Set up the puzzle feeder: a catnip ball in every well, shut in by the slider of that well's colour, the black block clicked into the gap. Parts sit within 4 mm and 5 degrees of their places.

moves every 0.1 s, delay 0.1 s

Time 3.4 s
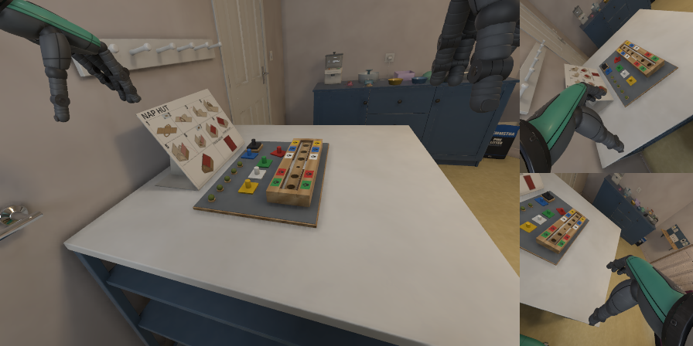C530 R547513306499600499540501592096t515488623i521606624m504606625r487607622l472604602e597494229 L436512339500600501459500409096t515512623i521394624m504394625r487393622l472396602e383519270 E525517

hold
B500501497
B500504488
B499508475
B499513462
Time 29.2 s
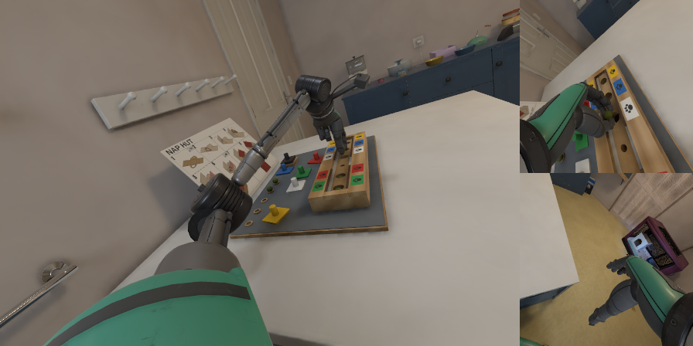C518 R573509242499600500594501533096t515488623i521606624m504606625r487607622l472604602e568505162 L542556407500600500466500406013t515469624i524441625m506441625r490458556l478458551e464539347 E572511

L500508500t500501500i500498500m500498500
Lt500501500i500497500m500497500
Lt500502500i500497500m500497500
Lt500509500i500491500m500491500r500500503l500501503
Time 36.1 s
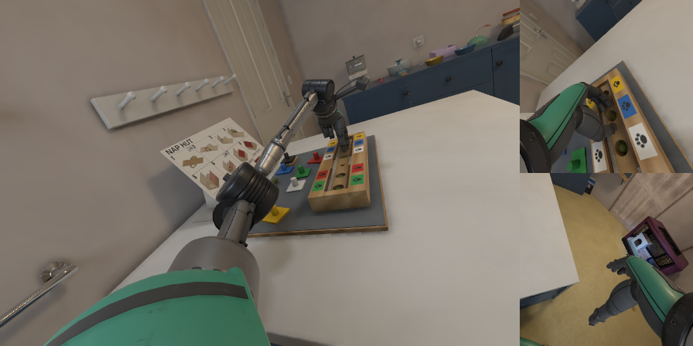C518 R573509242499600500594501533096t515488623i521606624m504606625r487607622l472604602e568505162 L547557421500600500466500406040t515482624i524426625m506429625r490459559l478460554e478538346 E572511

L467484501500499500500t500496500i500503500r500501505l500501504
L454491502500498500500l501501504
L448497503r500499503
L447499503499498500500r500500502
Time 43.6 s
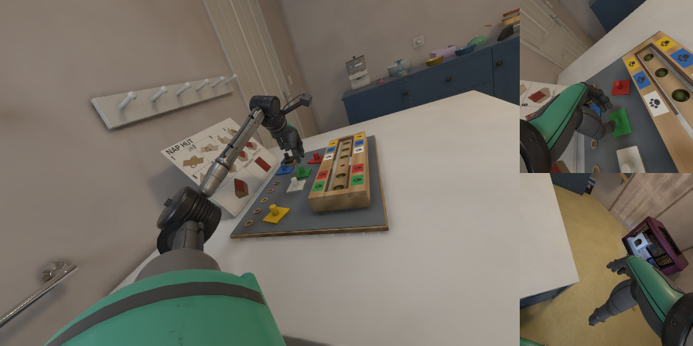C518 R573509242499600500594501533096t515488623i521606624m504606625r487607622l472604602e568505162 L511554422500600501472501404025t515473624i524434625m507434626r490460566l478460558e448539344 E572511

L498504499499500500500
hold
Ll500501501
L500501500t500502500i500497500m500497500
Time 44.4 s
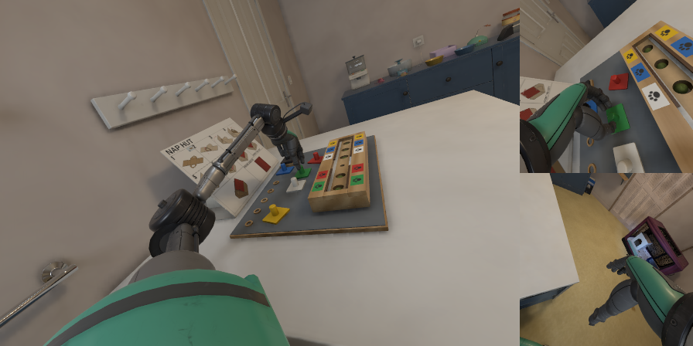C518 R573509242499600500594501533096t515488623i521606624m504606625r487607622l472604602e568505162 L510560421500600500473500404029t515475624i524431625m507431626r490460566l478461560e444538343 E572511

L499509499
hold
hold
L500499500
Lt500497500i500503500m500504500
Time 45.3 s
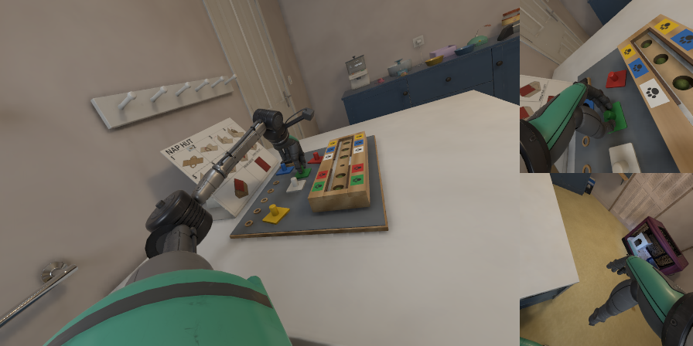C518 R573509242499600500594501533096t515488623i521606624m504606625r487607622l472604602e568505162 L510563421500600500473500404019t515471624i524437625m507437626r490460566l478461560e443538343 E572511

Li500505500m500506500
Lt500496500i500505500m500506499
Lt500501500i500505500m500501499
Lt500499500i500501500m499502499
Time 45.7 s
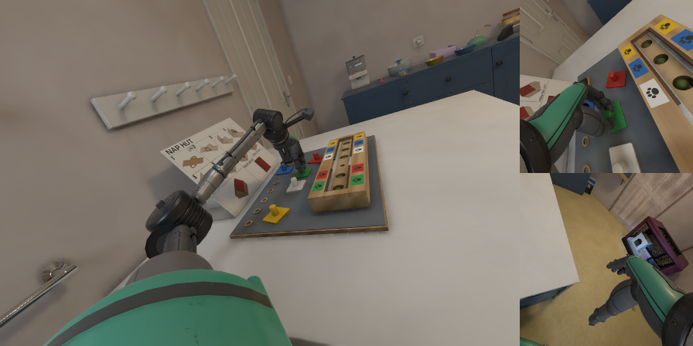C518 R573509242499600500594501533096t515488623i521606624m504606625r487607622l472604602e568505162 L510563421500600500473500404012t515469625i524441626m507442626r490460566l478461560e443538343 E572511

Lt500493498i499502499m499504498r500500499l501500499
Lt501487496i499504498m499506498r500500497l501500497
Lt501488497m500505498
L500498500i499505498r500500497
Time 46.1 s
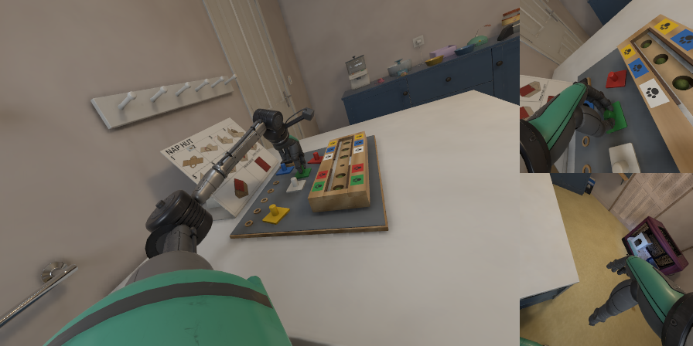C518 R573509242499600500594501533096t515488623i521606624m504606625r487607622l472604602e568505162 L510563421500600500473500404010t515468624i524442625m506443625r490460564l479461558e443538343 E572511

L500490500r500500497l501500497
L500481499
L503470496501501499500r500500497
L508464490501501498500r500500497l500500498
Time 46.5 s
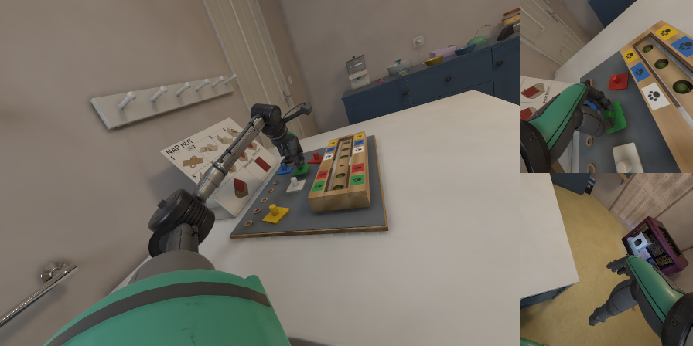C518 R573509242499600500594501533096t515488623i521606624m504606625r487607622l472604602e568505162 L510556421501600500473501404010t515468624i524442625m506443625r490460561l479461555e445538343 E572511

L518471479502501496500
L528484468503502494500
L533494461503503494500m500505498r500499498l500499498
L534497458503503493500
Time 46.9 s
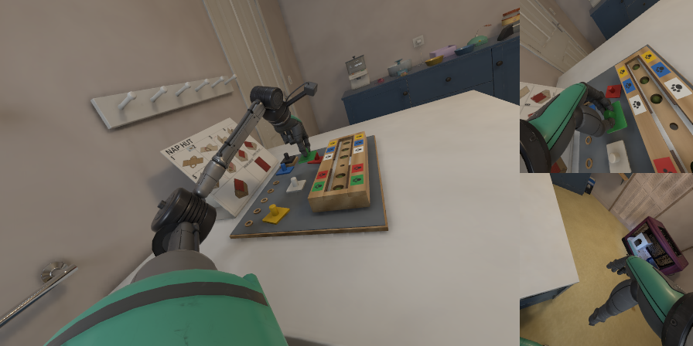C518 R573509242499600500594501533096t515488623i521606624m504606625r487607622l472604602e568505162 L519548412507600504471506404010t515468624i524442625m506443625r490460559l479461553e445538343 E572511

L534498459503502493500t500489496i499506498
L532500462502502494500t500487496m499506498r500499499l500499499
L524504472501502496500t501486496i499507498e503503502
L514508483t501486496m499507497r500499499l500499499e501503501
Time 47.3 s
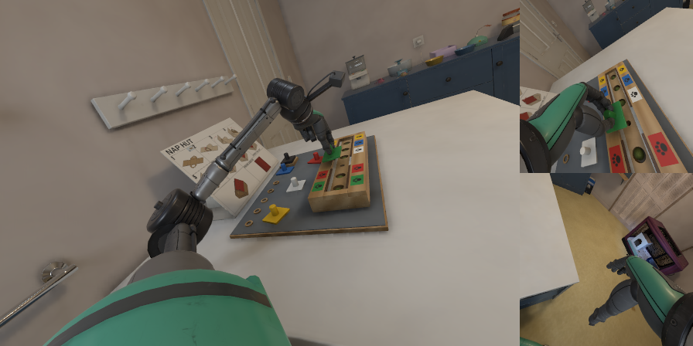C518 R573509242499600500594501533096t515488623i521606624m504606625r487607622l472604602e568505162 L533548396515599508469512406010t515467624i524442625m506443626r490459557l478459551e444538343 E572511

L506506493500500499500m500507497r499499499e498502500
L501502498500500499500i498508497l500499500e499500501
hold
hold
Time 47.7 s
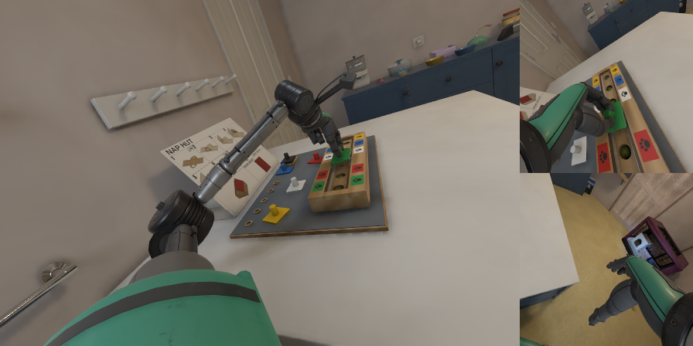C518 R573509242499600500594501533096t515488623i521606624m504606625r487607622l472604602e568505162 L535550393517598508469513406009t515466624i524442625m506443626r490458556l478458551e444539343 E572511

hold
hold
L500499500
L500500499501497500500
L500503498502492500500
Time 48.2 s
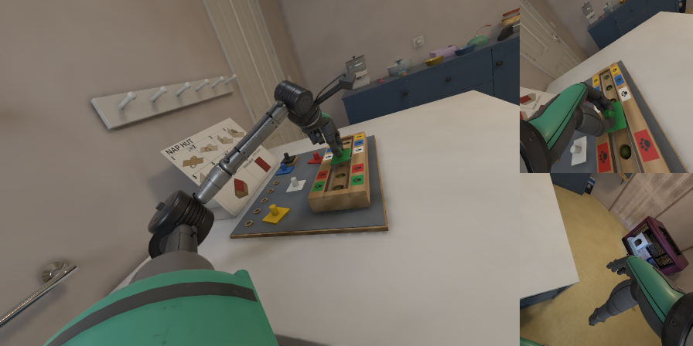C518 R573509242499600500594501533096t515488623i521606624m504606625r487607622l472604602e568505162 L535550393517598508469513406009t515466624i524442625m506443626r490458556l478458551e444539343 E572511

L500505498502491499500
L499505499
L498503500500498500500
L497502501
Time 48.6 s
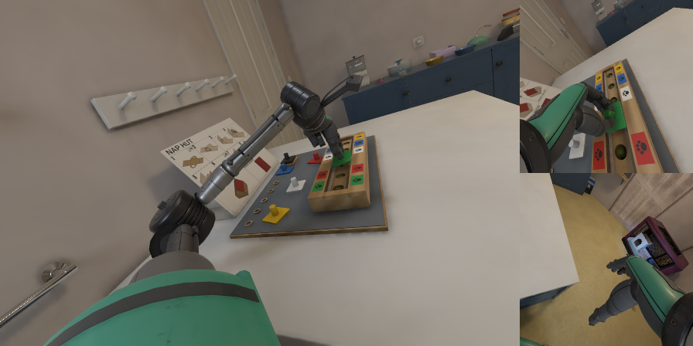C518 R573509242499600500594501533096t515488623i521606624m504606625r487607622l472604602e568505162 L535552393516598511478515404009t515466624i524442625m506443626r490458556l478458551e444539343 E572511

L498502501502500503500
L500503499505500506500
L502503497505499508500
L502504496502499508500
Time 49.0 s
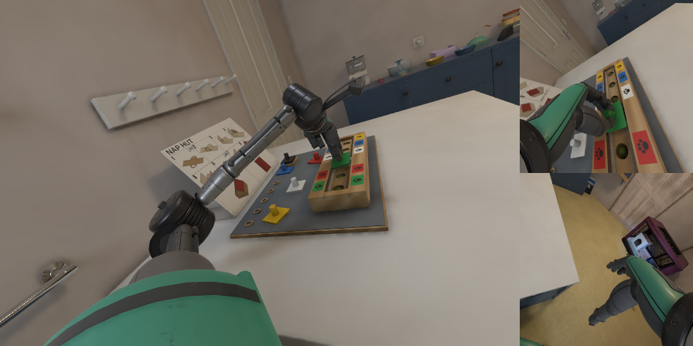C518 R573509242499600500594501533096t515488623i521606624m504606625r487607622l472604602e568505162 L534553393511598515477517404009t515466624i524442625m506443626r490458556l478458551e446539344 E572511

L502503496497500507500
L501503498492500506500
L501502499490500505500
L500502499492500503500
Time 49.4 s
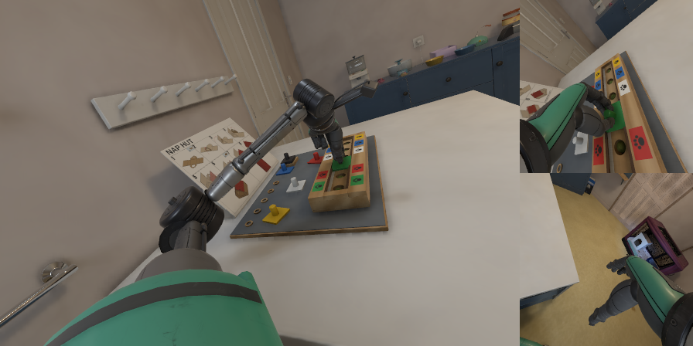C518 R573509242499600500594501533096t515488623i521606624m504606625r487607622l472604602e568505162 L535555392502599511477511403009t515466624i524442625m506443626r490458556l478458551e450539345 E572511

L499501498496500502500
hold
L500499499500500500500
hold
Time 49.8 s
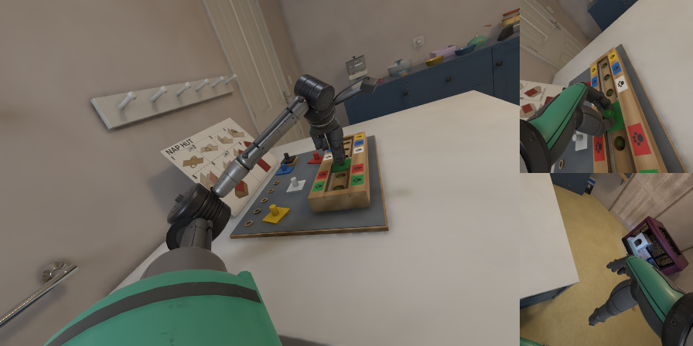C518 R573509242499600500594501533096t515488623i521606624m504606625r487607622l472604602e568505162 L535555391499600504476503403009t515466624i524442625m506443626r490458556l478458551e452539345 E572511

hold
L497500493
L493500485
L489499476
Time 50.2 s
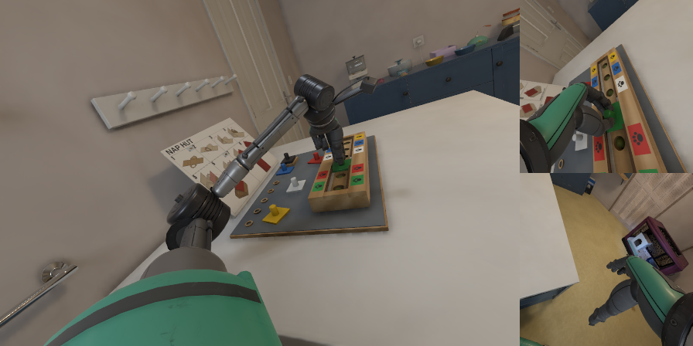C518 R573509242499600500594501533096t515488623i521606624m504606625r487607622l472604602e568505162 L534555390499600504476504403009t515466624i524442625m506443626r490458556l478458551e452539345 E572511

L486499470
L484499467
L484500466
L485499468
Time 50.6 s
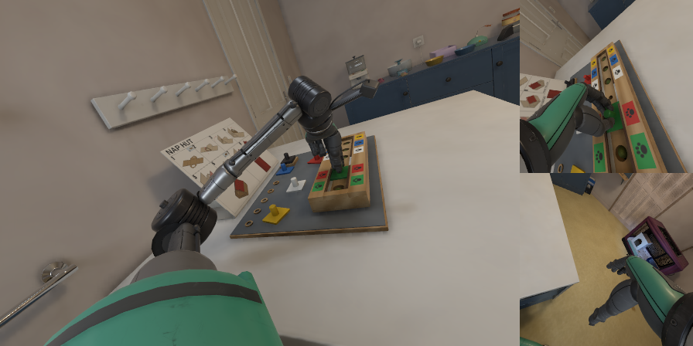C518 R573509242499600500594501533096t515488623i521606624m504606625r487607622l472604602e568505162 L529555379499600504476504403009t515467624i524442625m506443626r490458556l478458551e444538343 E572511

L486499470
L490499477
L493500485t500487496i498509497m500506498r500499500
L496500493
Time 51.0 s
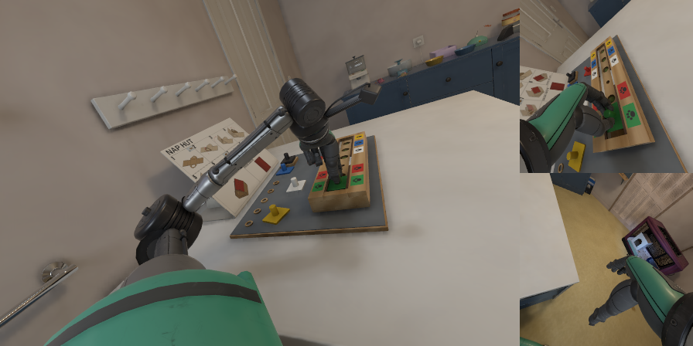C518 R573509242499600500594501533096t515488623i521606624m504606625r487607622l472604602e568505162 L523555366499600504476504403009t515466624i524442625m506443626r490458556l478458551e438538340 E572511

hold
hold
hold
L500498500t500493498i499505498m500503498
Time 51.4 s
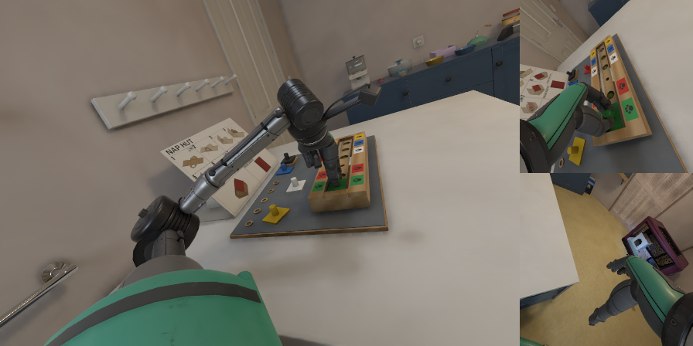C518 R573509242499600500594501533096t515488623i521606624m504606625r487607622l472604602e568505162 L523556365499600504476504403009t515467624i524442625m506443626r490457556l478458551e437537340 E572511

Lt500499500i500499500m500500501
L500498499t500501500m500499500
Lt500502500i500498500m500498500
Lt500502500i500498500m500498499
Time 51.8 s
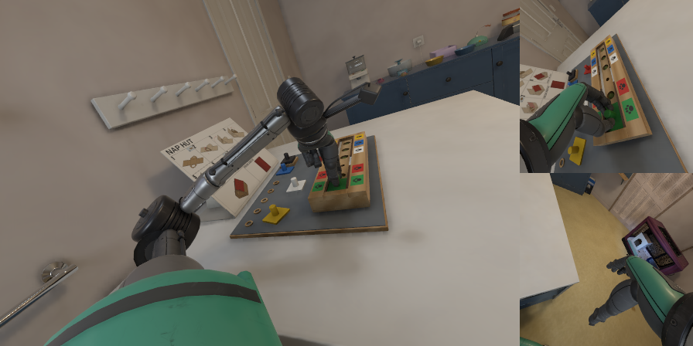C518 R573509242499600500594501533096t515488623i521606624m504606625r487607622l472604602e568505162 L523555365499600504476504403012t515468624i524440626m506442627r490457556l478458551e437537340 E572511

L500499500t500503500i500498500m500497500
L500497500t500508500i500492500m500489499r500501502l501502502
L500494500t500510500i499489500m500487499r501503504l500501502
L500488502t500507500m500490499r500502506l501502506
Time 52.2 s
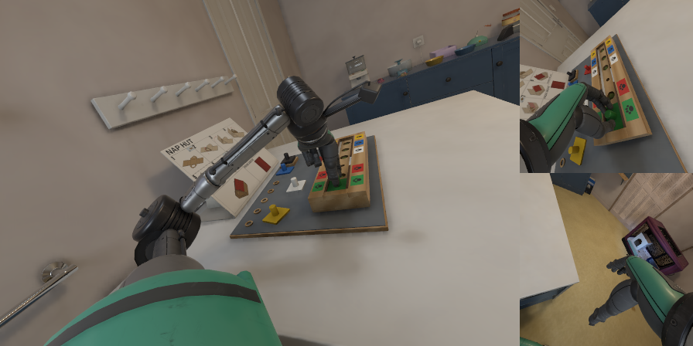C518 R573509242499600500594501533096t515488623i521606624m504606625r487607622l472604602e568505162 L523554365499600504476504403023t515473624i524435626m506435626r490458557l478459552e438537340 E572511

L500482506r500501504l500500504
L501481519501498500500r500500502l500501502
L502485534501496500500r500500502l500500502
L503492547502494500500r500500502
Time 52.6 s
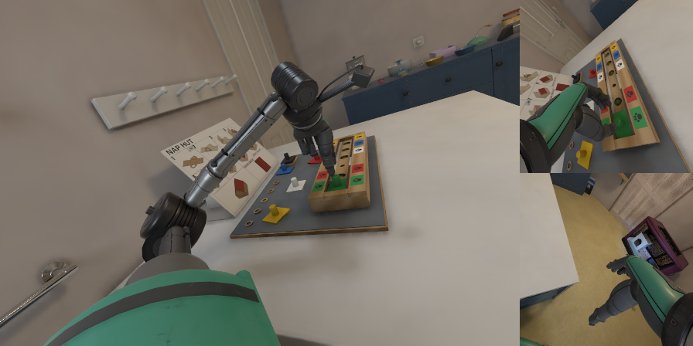C518 R573509242499600500594501533096t515488623i521606624m504606625r487607622l472604602e568505162 L523547373499600504479504402036t514479624i524428626m506428625r490460562l478460556e442538342 E572511

L503497553503493499500r500500502
L504499556504492499500r500500502l500500502
L504500556504492499500r500500502
L504500556504491499500l501500501
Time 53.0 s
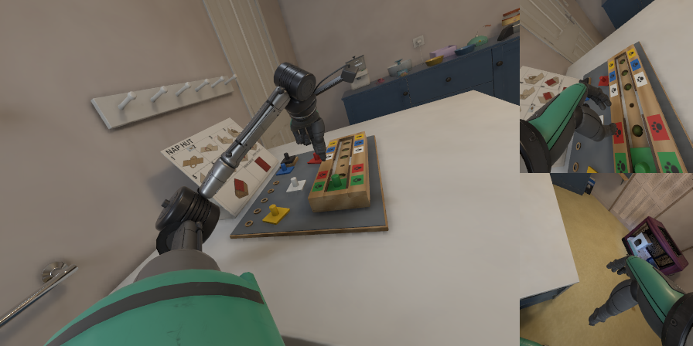C518 R573509242499600500594501533096t515488623i521606624m504606625r487607622l472604602e568505162 L525546392499600507488507401036t514479624i524427626m506428625r490460565l478460558e447538344 E572511

L504500556504491499500
L504500556504491500500l501501501e530500506
L504500557504491500500
L504499557505492499500
